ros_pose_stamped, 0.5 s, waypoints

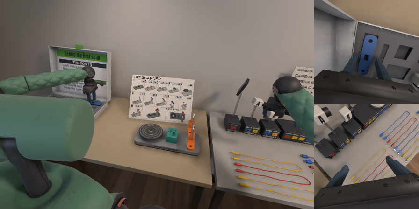R 653 -711 255, 32 -35 -88, -53 -84 14, 110. L 858 389 60, 0 0 -100, -100 -1 0, 50. Base. Camera -105 -267 679, 85 16 -50, 21 -98 6
right_pose: {position: {x: 0.6530, y: -0.7106, z: 0.2546}, orientation: {x: 0.936, y: -0.253, z: 0.207, w: 0.130}}
right_gripper: {position: 0.1100}
left_pose: {position: {x: 0.8576, y: 0.3891, z: 0.0602}, orientation: {x: 0.710, y: -0.704, z: 0.000, w: 0.001}}
left_gripper: {position: 0.0503}
base: {forward: 0.0000, left: 0.0000, turn_left: 0.000}

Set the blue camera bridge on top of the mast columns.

right_pose: {position: {x: 0.6530, y: -0.7107, z: 0.2545}, orientation: {x: 0.936, y: -0.253, z: 0.207, w: 0.130}}
left_pose: {position: {x: 0.8583, y: 0.3892, z: 0.0436}, orientation: {x: 0.710, y: -0.704, z: 0.000, w: 0.001}}
